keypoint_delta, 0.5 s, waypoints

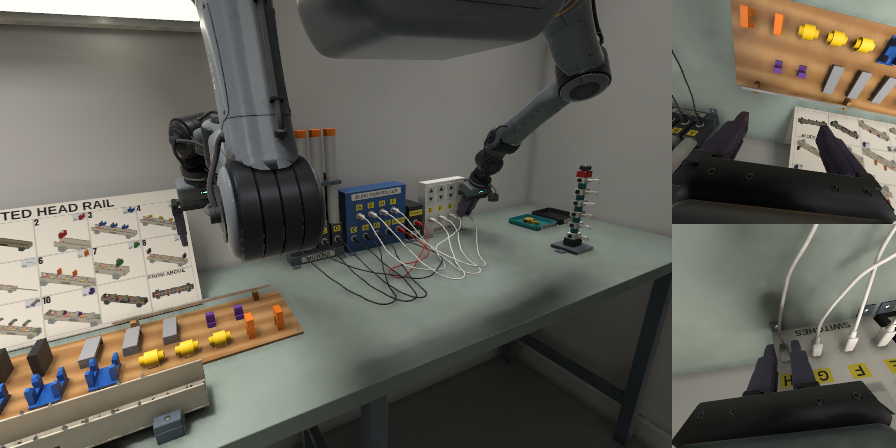R 441 357 1175, -18 90 40, -91 0 -42, 22. L -274 225 673, -10 97 23, -91 0 -42, 94. Base. Camera 428, -2 31 95, 100 5 0

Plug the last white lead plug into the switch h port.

R508468484497501498505501502 L500500500 B500500500
